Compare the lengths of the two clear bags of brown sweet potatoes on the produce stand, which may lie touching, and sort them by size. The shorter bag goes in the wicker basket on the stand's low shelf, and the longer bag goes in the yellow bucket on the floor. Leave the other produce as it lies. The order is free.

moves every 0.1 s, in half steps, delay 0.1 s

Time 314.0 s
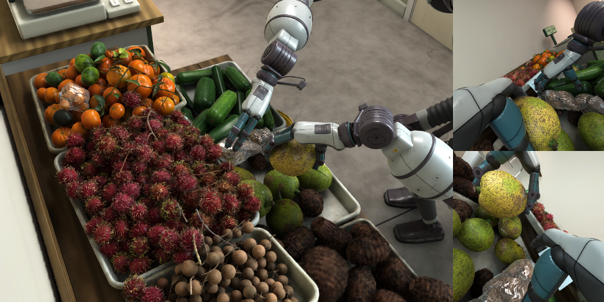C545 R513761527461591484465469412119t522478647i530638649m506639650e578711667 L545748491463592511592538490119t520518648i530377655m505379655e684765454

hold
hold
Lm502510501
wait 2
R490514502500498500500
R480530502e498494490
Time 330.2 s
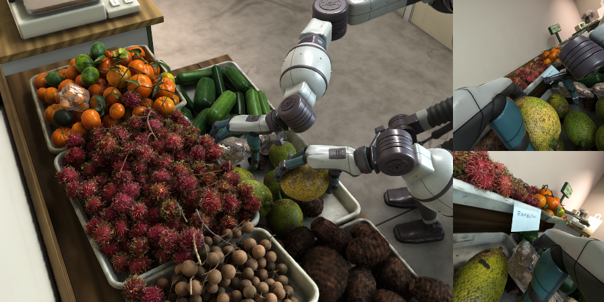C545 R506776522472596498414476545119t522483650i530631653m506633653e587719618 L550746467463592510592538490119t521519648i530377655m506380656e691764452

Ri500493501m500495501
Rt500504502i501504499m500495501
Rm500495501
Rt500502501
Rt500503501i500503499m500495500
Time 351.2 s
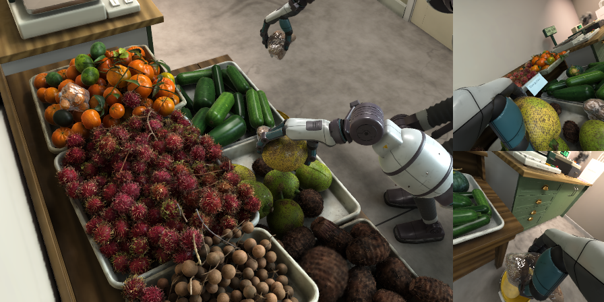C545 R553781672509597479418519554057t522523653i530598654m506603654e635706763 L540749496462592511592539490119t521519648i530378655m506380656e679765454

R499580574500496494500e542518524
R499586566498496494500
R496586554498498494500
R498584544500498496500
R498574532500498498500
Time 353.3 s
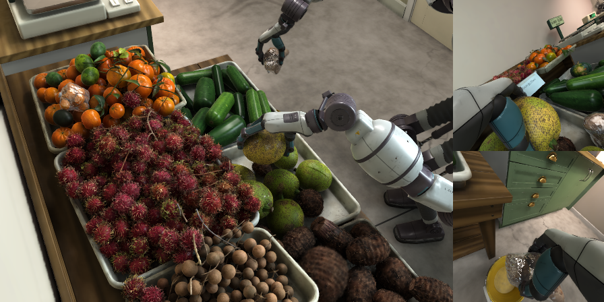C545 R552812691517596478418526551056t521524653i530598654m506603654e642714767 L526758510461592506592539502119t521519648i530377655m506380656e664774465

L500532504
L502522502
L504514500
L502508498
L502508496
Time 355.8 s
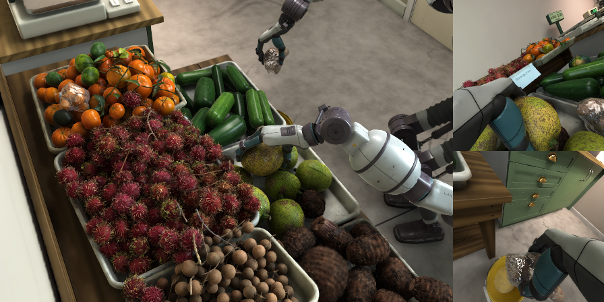C545 R552812691517596478418526551056t521524653i530598654m506603654e642714767 L527769509461592506592539502119t521518648i530377655m506379656e668778466

hold
hold
hold
L500500500
L498500500t502493502i499507502m501507500
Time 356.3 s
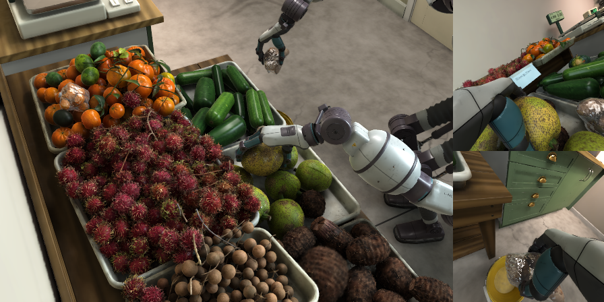C545 R552812691517596478418526551056t521524653i530598654m506603654e642714767 L527769509461592506592539502119t521518648i530377655m506379656e668778466

Lt497498501i499502501m500502500
Lt499500500i500501500m500499500
L500500500t499500499i500502500
L500500500t500500499i500503501m500499500
Lt499499500i500502501m500499500
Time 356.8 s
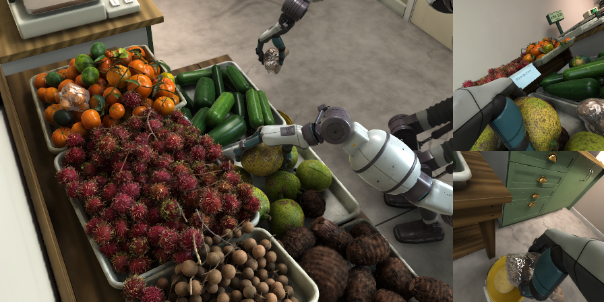C545 R552812691517596478418526551056t521524653i530598654m506603654e642714767 L526769509461592506592539502119t521522646i530373654m505378656e667778466

Lt505501499i499500500m500497500
Lt502501499m500497500
Lt499500499i499500500
Lt499500500
Lt496499500
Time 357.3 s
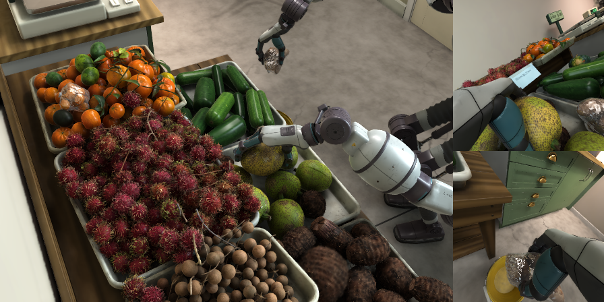C545 R552812691517596478418526551056t521524653i530598654m506603654e642714767 L526769509461592506592539502119t523524645i530372654m505375656e668778466

hold
hold
Lt504500499
Lt498504496i500496497m500491497
Lt497507495i500492494m500486494
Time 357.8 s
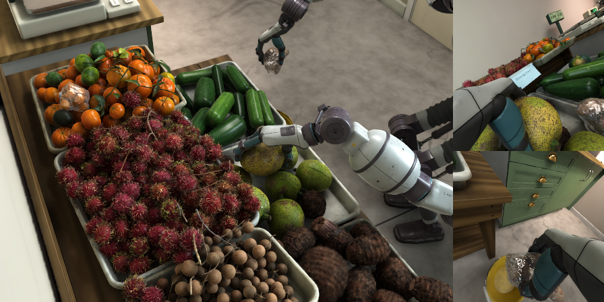C545 R552812691517596478418526551056t521524653i530598654m506603654e642714767 L526769509461592506592539502119t523525644i530371654m505374656e668778466

Lt495507494i500485489m500485492
Lt499504497m501490494
Lt505504499i500492496
Lt505506499i500499501
Lt503505499
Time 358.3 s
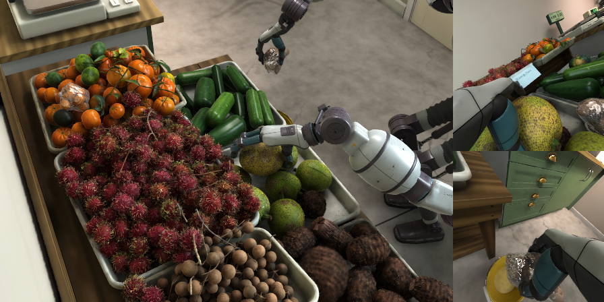C545 R552812691517596478418526551056t521524653i530598654m506603654e642714767 L526769509461592506592539502119t519528642i530356644m506358648e668778466

Lt502500500
Lt501498502
Lt502497502
L500498500t500497502
L504482500t501497502
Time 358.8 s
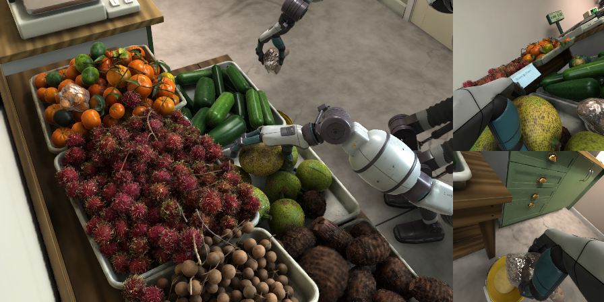C545 R552812691517596478418526551056t521524653i530598654m506603654e642714767 L526769509461592506592539502119t522528643i529358646m506358648e668778466

L506466500
L508456498t500499501
L508454498t501499500
L510446498t499500500
L512434502t499499500i500502501m500502501
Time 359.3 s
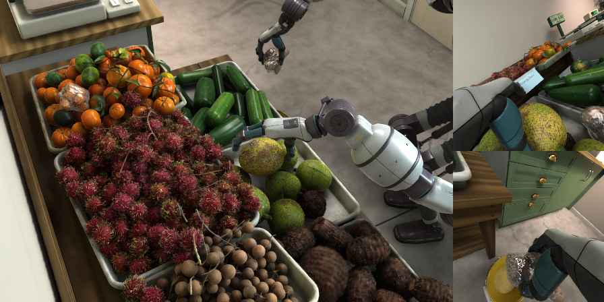C545 R552812691517596478418526551056t521524653i530598654m506603654e642714767 L528757509461592506592539502119t523526645i529358646m506358648e665773463

L516430516498496496500t499496503i500505504m500506504
L518438538496492492500t500492505i500508506m500509506
L517462570494486486500t500489507i501511507m500511506
L517488594494482480500t500490505i500512505m500511503
L517502606492478478500t500490504i500512503m500511501
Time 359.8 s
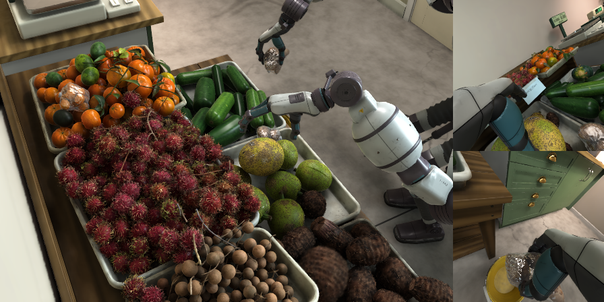C545 R552812691516596478418526551056t521524653i530598654m506603654e642714767 L533745519468595500594532508119t521518650i530367652m506368654e649768467

L517506606492478478500t500490502i500511501m500511500
L517514604492478478500t500489501i500507500m500506500
L513528594492480478500t500495500i500505500m500505500
L505552568494486484500t500498500i500501500m500501500
L500570538496492490500t500496501i500504501m500504501
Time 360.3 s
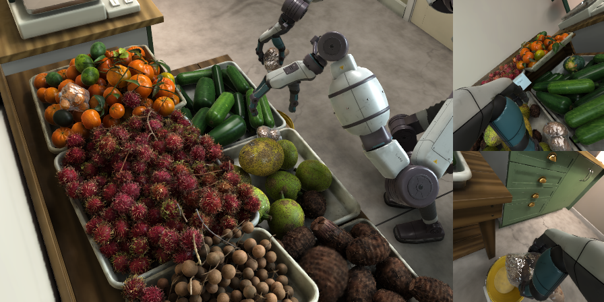C545 R552812691517596478418526551056t521524653i530598654m506603654e642714767 L538750544487599489595515526103t521504653i530381654m506380654e626770485

L500568510498496494500t500498500i500501500m500501500
R500496498 L498554498
L498530498i500499500
hold
hold
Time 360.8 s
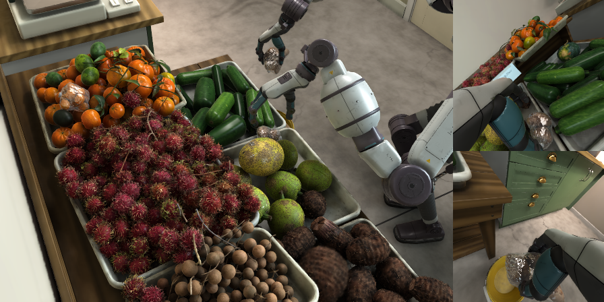C545 R552812691517596478418526551056t521524653i530598654m506603654e642714767 L538764547491599488595512528100t521502653i530382655m506382654e629775487

R502498500
Rt503520496i499483497m500494499
hold
L498514498
L498538494
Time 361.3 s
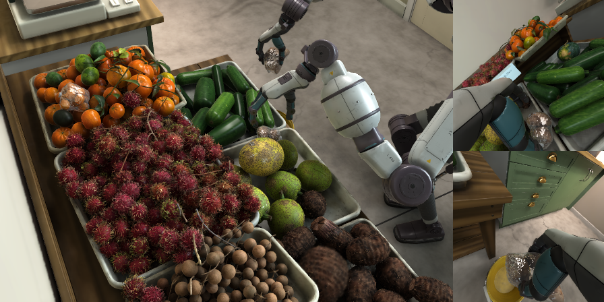C545 R552812691517596478418526550056t522524653i530598654m506602654e642714767 L538765547491599488595512528100t521502653i530382655m506382654e630775487

L498552492
L498550492e528512488
L498542494
L498536496
Rt501520497 L496532496
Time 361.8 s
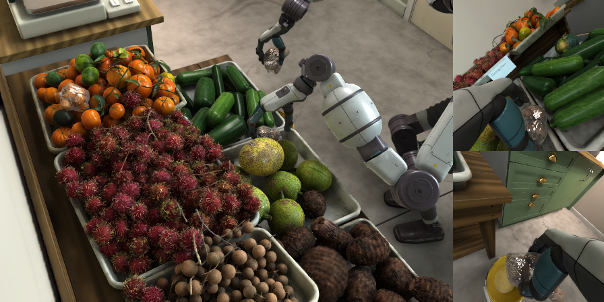C545 R552812691517596478418526551056t522524653i530598654m506602654e642714767 L537777545491599488595512528100t521502653i530382655m506382654e636779485

L496530496
L498524496
hold
hold
Lt500498500i500501500m500502500
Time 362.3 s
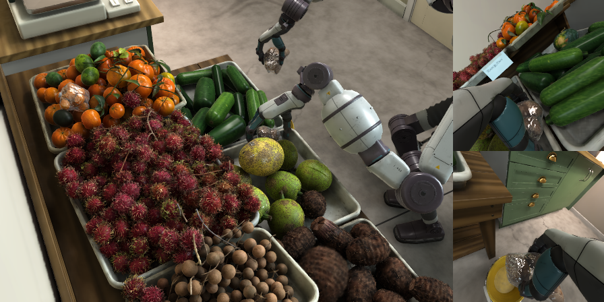C545 R552812691517596478418526551056t522523653i530598654m506602654e642714767 L536781545491599488595512528100t521502653i530382655m506382654e639780484

Lt500494500i500504500m500506500
hold
Lt500495500i500504500m500505500
Lt500495500i500504500m500505500
Lt500495500i500504500m500505500
Lt500495500i500504500m499505500
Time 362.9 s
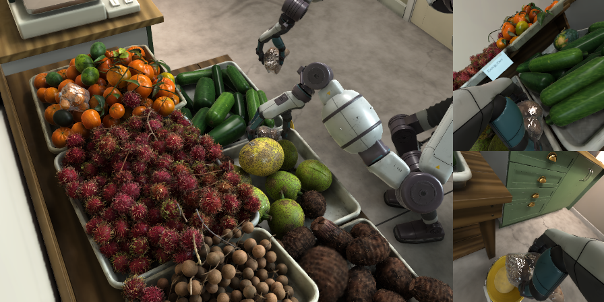C545 R552812691517596478418526551056t522523653i530598654m506602654e642714767 L536781545491599488595512528085t522495653i530388655m506390654e639780484

Lt500495500i500504500m499505500
Lt500495500i500504500m500505500
Lt500501500i500504500m500500501
Lt500501500i500504500
Li500504500m500499500
Li500504500
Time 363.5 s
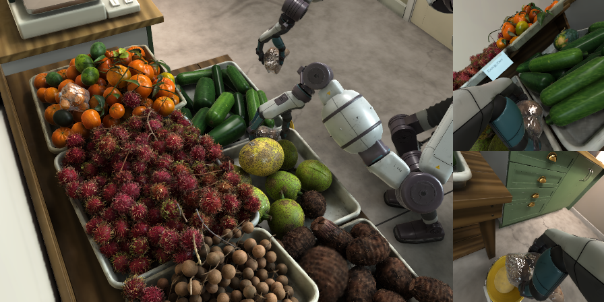C545 R552812691517596478418526551056t522523653i530598654m506602654e642714767 L536781545491599488595512528077t521492653i529395655m506393655e639780484

Lt500498500i501500500m500501499
Lt500488500i500505500m500504500
Lt501478499i500511499m500507499
Lt502472497i499517498m500509499
Lt502475498
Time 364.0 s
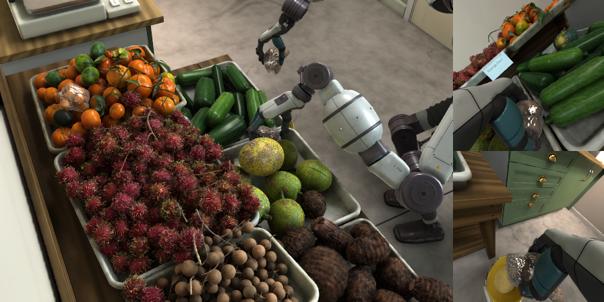C545 R552812691517596478418526551056t522523653i530598654m506602654e642714767 L536781545491599488595512528071t521487653i530397655m506395654e639780484

L500498500t502473497i500519498m500511499
L494488502m500511499
L488476502
L488468502
L490462502
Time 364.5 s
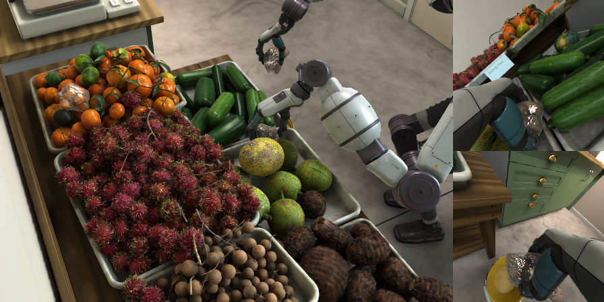C545 R552812691517596478418526551056t522523653i530598654m506602654e642714767 L534777545491599488595512528064t522485653i530401654m506399654e636779485

L496446502e472478502
L502430502e466472502
L512424506502500502500e470476502
L524428510502500504500
L534438510502500506500
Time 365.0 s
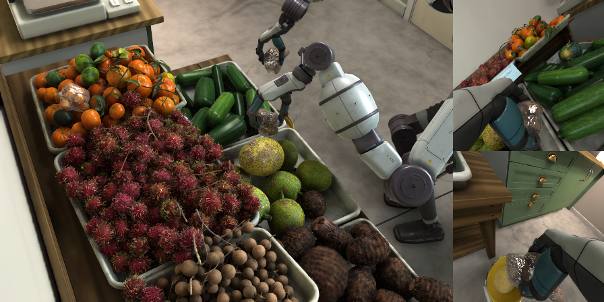C545 R552812691517596478418526551056t522523653i530598654m506602654e642714767 L536760546489599489595514528063t522484653i530402654m506399654e628773486

R500498500 L540452510504500506500
Rt500520497i499483498 L528472506
hold
hold
hold
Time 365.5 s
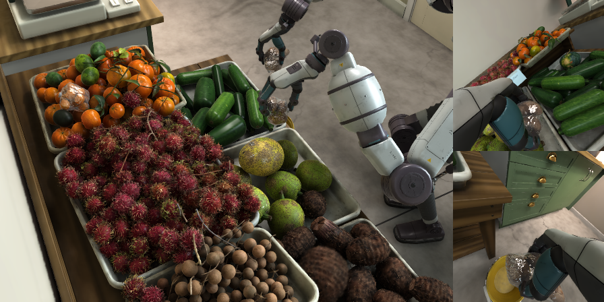C545 R552812691517596478418526551057t520523653i530598654m506602654e642714767 L542754548486599491595516529063t522484653i530402654m506399654e628773486

R500498500 L522494514502502496500
L548490532504504494500
L566492549506506492500e492476484
L576500557508508490500e490434446
Rt503520496 L582512555508506486500e490426440
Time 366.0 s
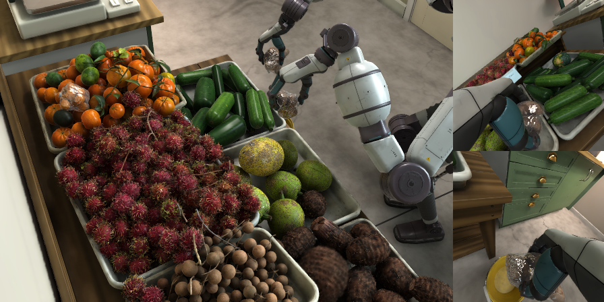C545 R552812691517596478418526550057t520523653i530598654m506602654e642714767 L554753557491599495596510525063t522484653i530402654m506399654e626767482

L582526555510506486500t500476496e496448462
L574540557510506486500e500466474
L568554555508504488500e502468474
L560568548508502490500e504464472
L554578542508500490500e506462470
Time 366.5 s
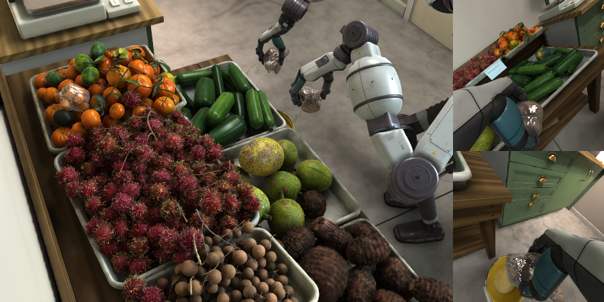C545 R552812691517596478418526550056t521523653i530598654m506602654e642714767 L574765571501600502598499522063t522483653i530402654m506399654e626756474

L546590534506500492500e512482478
L536596528506498494500e522516492
L528600522504496496500e528540500
L522602516502496498500e534546504
L516604510500494502500e536544502
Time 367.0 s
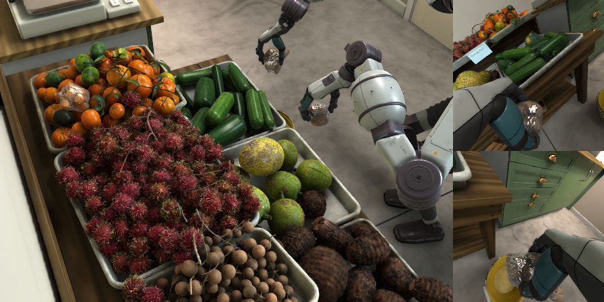C545 R552812691517596478418526551056t521523653i530598654m506602654e642714767 L583790579505600505597494524062t522483653i530402654m506399654e632760473

L510604504500492504500e536542502
L504600502500492504500e534538502
L500594498498494504500e530534504
L498578496498494504500e526526504
L498562496498494504500e520520504
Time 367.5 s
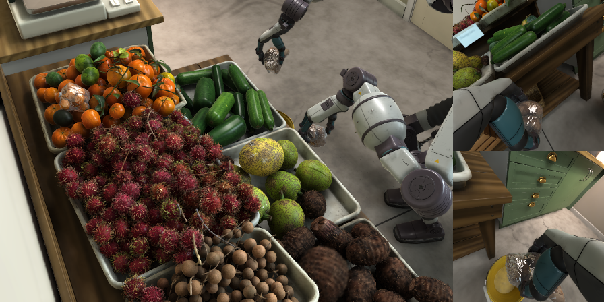C545 R552812691517596478418526551056t521523653i530598654m506602654e642714767 L584816579502600504595497530062t521483653i530402654m506399654e640770474

L496534498e510512502
Le504506500
hold
hold
L502500500
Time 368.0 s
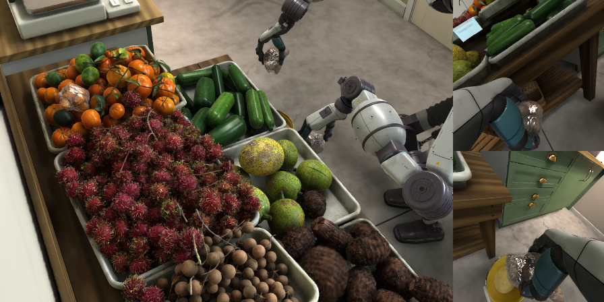C545 R552812691517596478418526551056t521523653i530598654m506602654e642714767 L583820578501600504595498531062t521483653i530402654m506399654e641771474

R500504500e504514500 L502504500e510516504
R500514500e508532502 L502512500e522540508
R502524500e508546504 L502522500e528558512
R502530500e508554504 L500532500e528568512
R500538500e506560504 L500540500e528574514
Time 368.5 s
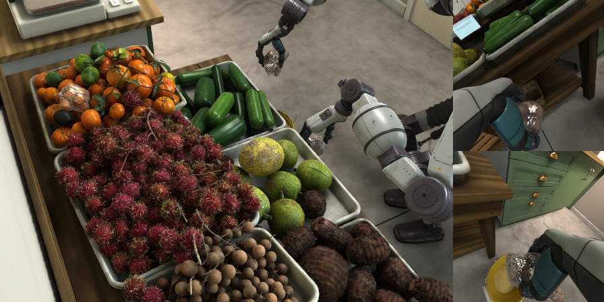C545 R552817691517596478418526551056t521523653i530598654m506602654e644723767 L584825579501600504595498531062t521483653i530402654m506399654e646782476

R500546498e504564502 L502548500e528578516
R500554498e504568502 L502554500e530580516
R500552500e504566502 L500550500e526578516
R500546500500500498500e502562504 L500546500e520572514
R500540500e502556504 L500542500500500500500e514568512
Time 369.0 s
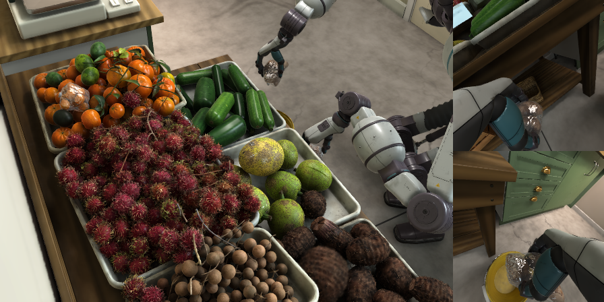C545 R552832691517596478418527550056t521523653i530598654m506602654e644741768 L584840578501600504595498531062t521483653i530402654m506399654e654803480

R500542500e502556504 L500544500e512568512
R500542500e502556504 L500544500e512568512
R500544500e502558504 L500544500e512568514
R500544500e502556504 L500544500e514568514
R500542500e502554504 L502544500e512566512
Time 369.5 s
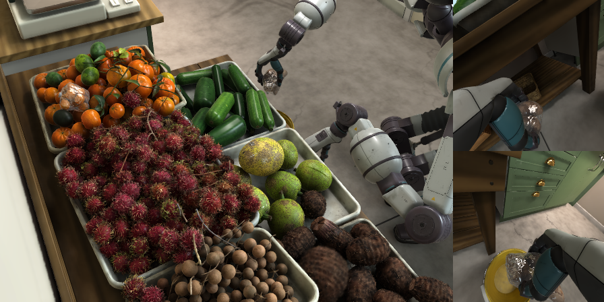C545 R552844691517596478418527550056t521523653i530598654m506602654e645756769 L584852579501600504595497531062t521483653i530402654m506399654e657821483

R500542500e502554504 L500542500e510566512
R500544500e500556504 L500544500e510566514
R500542500e500554504 L500542500e510566514
R500540500e500554504 L500542500e510566514
R498540500e500554504 L500542500e510566516
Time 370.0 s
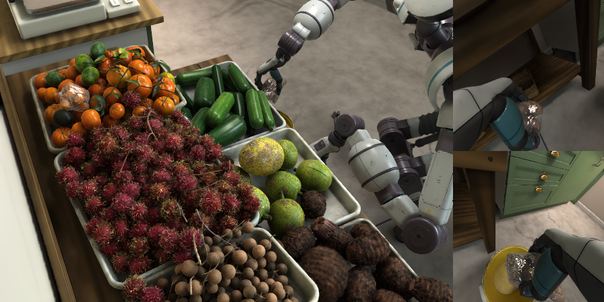C545 R552856691517596478418526550056t521523653i530598654m506602654e645771770 L584863578501600504595498531062t521483653i530402654m506399654e660839486

R500542500e500554504 L500544500e512566516
R500540500e502552504 L500542500e512564516
R500538500e502552504 L500540500e512562516
R500538500e500550504 L500538500e510560516
R500538500e500548504 L500538500e512560518
